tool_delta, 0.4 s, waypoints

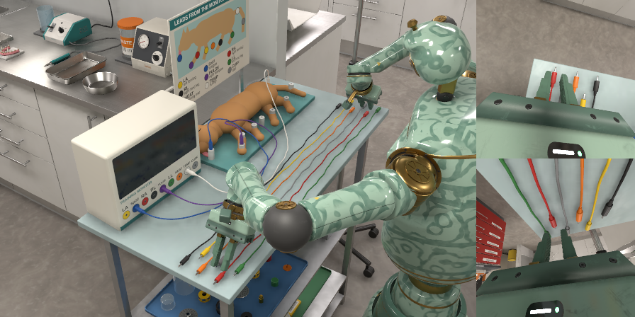R 437 956 1654, 31 82 48, -83 -1 55, 21. L -60 954 902, -30 83 -47, -83 2 55, 18. Base. Camera 1003, -1 58 81, 100 2 0

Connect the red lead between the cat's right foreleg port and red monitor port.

R518499524501500500497 L481500524500499500500 B500500500
